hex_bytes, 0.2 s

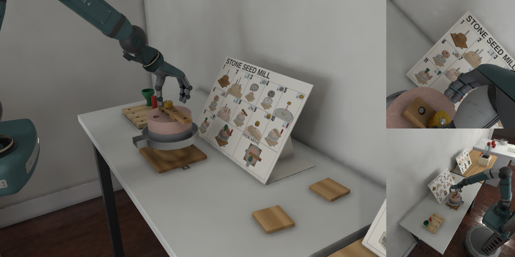R -81 389 1060, 0 100 0, 86 0 51, 57, tips 21 9 125, 24 80 125, 7 81 125. Base. Camera 579, -2 42 91, 100 5 0

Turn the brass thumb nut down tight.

83D80F7FE8038017E692F7DF823804800800800800800800800800800
